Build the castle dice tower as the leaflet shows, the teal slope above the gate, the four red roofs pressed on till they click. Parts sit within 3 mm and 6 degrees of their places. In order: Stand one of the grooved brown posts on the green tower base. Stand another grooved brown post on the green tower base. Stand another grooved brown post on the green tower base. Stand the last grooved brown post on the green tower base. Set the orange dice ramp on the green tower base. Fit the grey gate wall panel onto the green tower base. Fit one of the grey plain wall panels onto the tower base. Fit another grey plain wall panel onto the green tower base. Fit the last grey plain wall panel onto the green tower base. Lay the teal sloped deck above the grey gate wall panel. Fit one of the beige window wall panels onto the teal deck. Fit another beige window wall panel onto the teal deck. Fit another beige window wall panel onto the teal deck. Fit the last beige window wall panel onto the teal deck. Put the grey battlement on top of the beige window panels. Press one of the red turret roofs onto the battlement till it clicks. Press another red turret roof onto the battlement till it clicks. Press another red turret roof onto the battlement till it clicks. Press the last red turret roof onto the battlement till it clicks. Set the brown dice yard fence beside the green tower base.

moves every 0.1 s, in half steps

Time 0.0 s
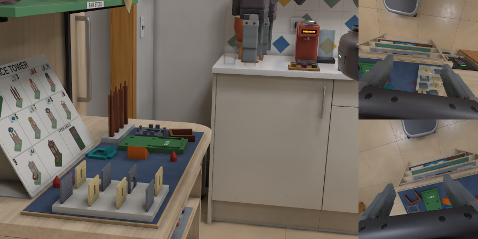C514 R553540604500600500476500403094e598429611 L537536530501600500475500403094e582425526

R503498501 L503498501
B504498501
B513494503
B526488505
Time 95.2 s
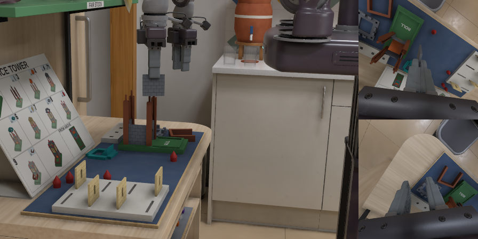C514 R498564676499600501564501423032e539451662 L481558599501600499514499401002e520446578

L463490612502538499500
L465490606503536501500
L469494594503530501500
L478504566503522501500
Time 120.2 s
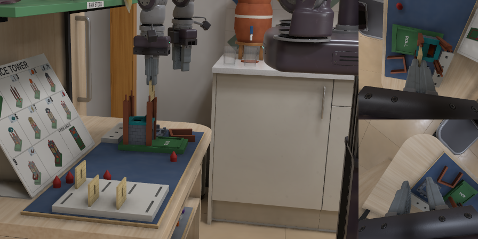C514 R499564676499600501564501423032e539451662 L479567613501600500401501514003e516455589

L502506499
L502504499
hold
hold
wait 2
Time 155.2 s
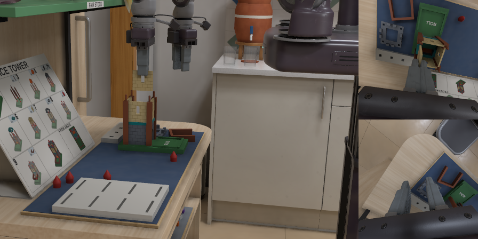C514 R498564676499600501564501423032e539451662 L473562622500600499487499401003e515458592

L502508499
L501508497
L502508496
L503508498
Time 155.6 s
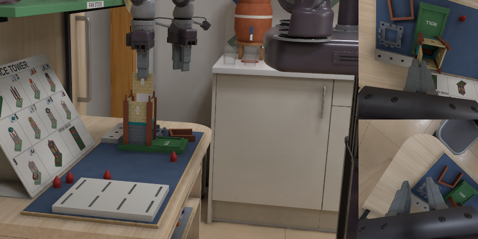C514 R498564676499600501564501423032e539451662 L473564622501600499487499401003e515460592

L502508499
L502508499
L501508497
L502510496
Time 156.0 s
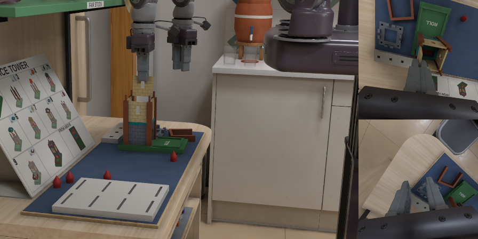C514 R499564676499600501564501423032e539451662 L473566623501600499487499401003e514461593

L503510498
L502506499
hold
hold
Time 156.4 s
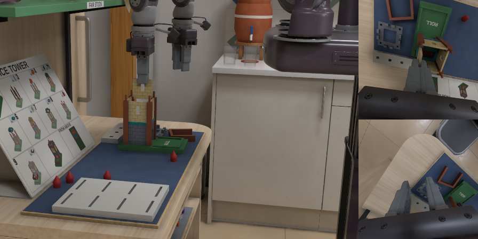C514 R499564676499600501564501423032e539451662 L473568623501600499487499401003e514462593

hold
L503514498
L503530498
L501548497
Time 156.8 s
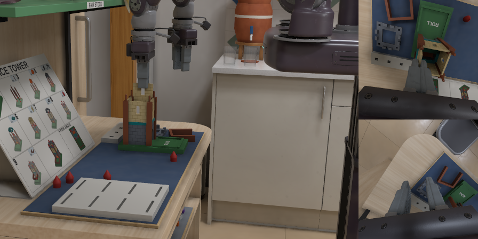C514 R499564676499600501564501423032e539451662 L473572623501600499487499401003e513464594

L501552497
L502544499
L503528498
L503512498
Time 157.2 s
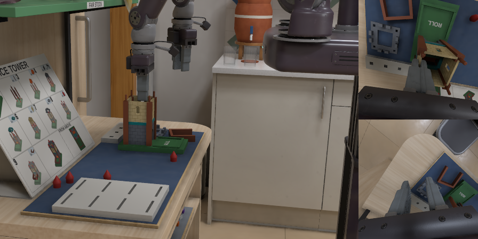C514 R498564676499600501564501423032e539451662 L473580622501600499487499401003e511471595

hold
hold
L501498497
L501500497500500500513
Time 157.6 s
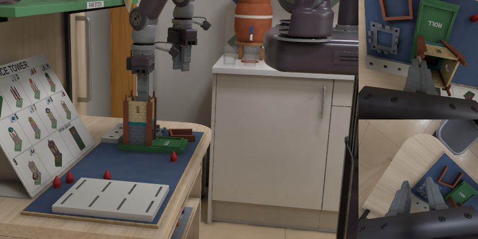C514 R499564676499600501564501423032e539451662 L473580622500600499487499401004e511471595

hold
L502498499
hold
hold
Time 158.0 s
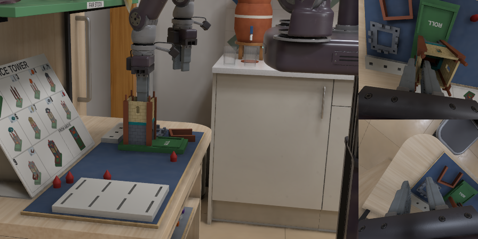C514 R499564676499600501564501423032e539451662 L473581623501600499487499401016e511471595

hold
R498506492500506500500 L501478497
R491516484500514500500 L502458496
R482528473500522500500 L502448492
